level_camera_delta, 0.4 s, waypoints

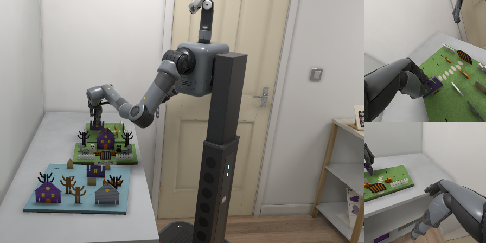R -139 687 2140, -19 85 -50, -86 10 50, 96, tips 17 -13 122, 29 106 123, 6 107 125, -18 107 121. L -407 679 1901, -1 100 5, 21 5 -98, 0, tips 17 -39 123, 24 -52 125, 6 -52 124, -14 -43 56. Base. Camera 764, 3 32 95, 100 -9 0

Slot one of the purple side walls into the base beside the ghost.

R500500500500500500500t500500500 L499502499500500500500t504472486i499518492m500511494r500500500 B500500500
